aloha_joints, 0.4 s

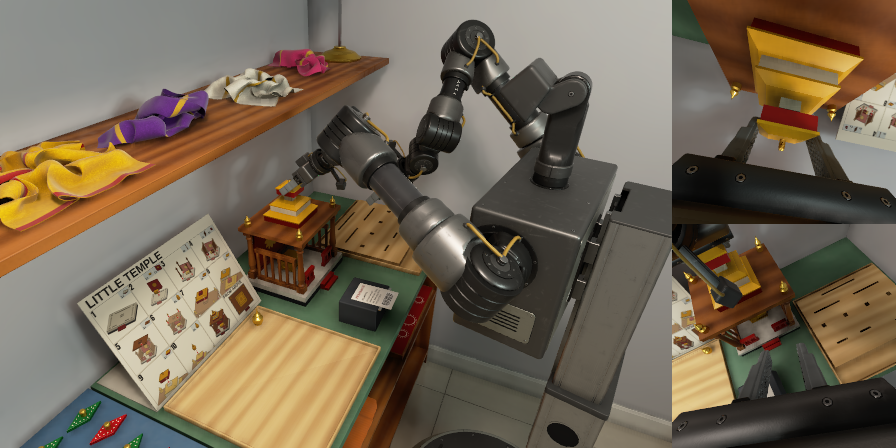R joints 136 2 -118 134 -66 -13 -140, 488 -95 309, 64 -4 -77, -6 -100 0, 34. L joints 115 -12 -119 67 -68 -12 1, 719 -3 315, 73 14 -67, -19 98 0, 61. Torso joints 725. Base. Camera -88 866 884, 51 -69 -51, -80 -60 0
[2.010, -0.207, -2.081, 1.165, -1.179, -0.212, 0.009, 0.55, 2.378, 0.032, -2.065, 2.333, -1.156, -0.223, -2.442, 0.31, 0.725, 0.000, 0.000, 0.000]

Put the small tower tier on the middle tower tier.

[1.974, -0.210, -2.095, 1.166, -1.164, -0.242, 0.019, 0.46, 2.378, 0.033, -2.065, 2.333, -1.156, -0.223, -2.442, 0.31, 0.725, 0.000, 0.000, 0.000]
